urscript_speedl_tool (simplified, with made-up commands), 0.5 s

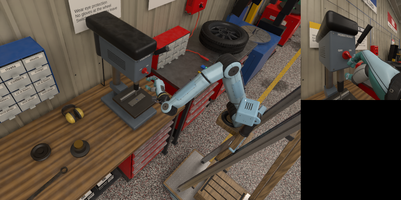R 61 867 911, -64 46 62, 22 -66 72, 25, tips 15 27 124, 24 67 125, 6 67 125, -10 41 66, -21 39 60. Camera 1312, 6 75 66, 100 -9 0

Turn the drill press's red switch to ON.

speedl(in_tool([0.026, 0.078, 0.021, -0.29, 0.13, 0.07]), a=5)
rq_move(188)
set_thumb([0.000, 0.000, 0.000])
set_index([0.000, 0.000, 0.000])
set_middle([0.000, 0.000, 0.000])
set_ring([0.000, 0.000, 0.000])
set_little([0.000, 0.000, 0.000])
